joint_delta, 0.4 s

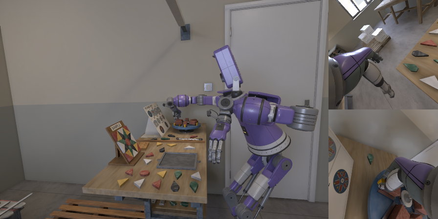R joints 110 78 -82 65 58 -110 122, 373 -662 94, 0 0 -100, -76 -65 0, 2, tips 15 35 124, 16 61 125, 7 45 63, -10 43 56. L joints 133 91 -93 129 59 -95 83, 415 423 158, 0 0 -100, -64 -77 0, 96, tips 15 12 123, 21 -106 124, 4 -106 125, -13 -107 122. Torso joints 395. Base. Camera 726 1174 480, -13 -98 -15, -99 13 -5

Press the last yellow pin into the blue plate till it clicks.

R500496501489498503493498t502516494i503485495m500500500r500500500 B500500500
